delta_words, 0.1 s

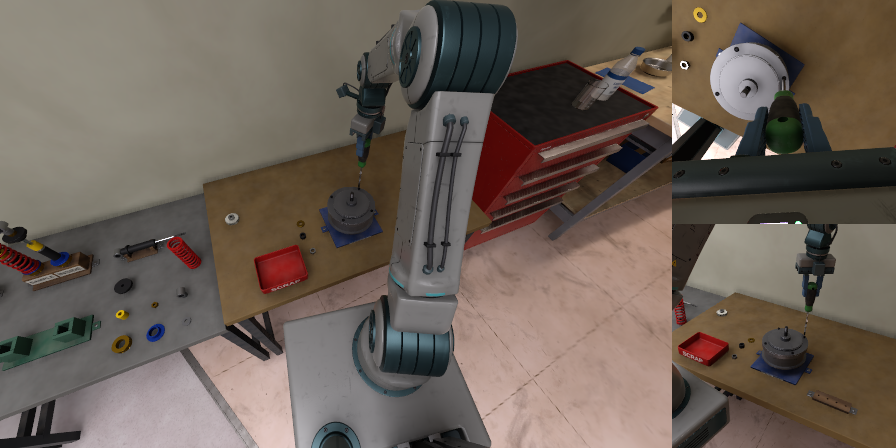R 81 516 629, -4 100 2, 52 0 85, 31. Base. Head -12 55. Camera 796, 0 82 57, 100 0 0

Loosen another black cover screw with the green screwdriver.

R down 2 near 1 cw 29 close 10 B500500500 E500500
